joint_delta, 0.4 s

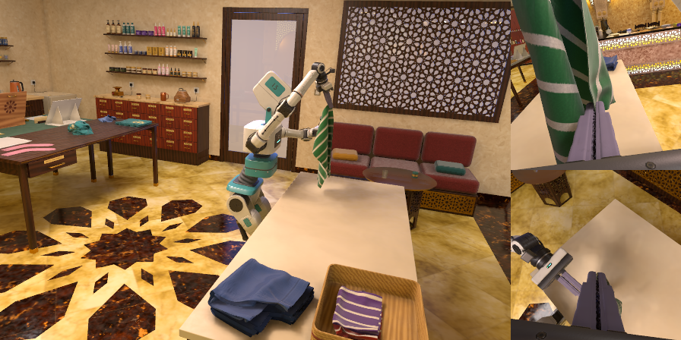R joints 142 12 -82 41 -59 107 -165, 468 -56 576, 33 40 -86, 57 -81 -15, 2. L joints 75 45 -56 112 123 -46 -33, 427 -34 338, 4 -97 -24, -100 -4 -1, 2. Torso joints 298. Base. Camera 628 -2376 857, -24 92 -30, 96 27 5

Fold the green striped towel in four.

R504525494533500491572498 L534509502496488462503501 B500500500
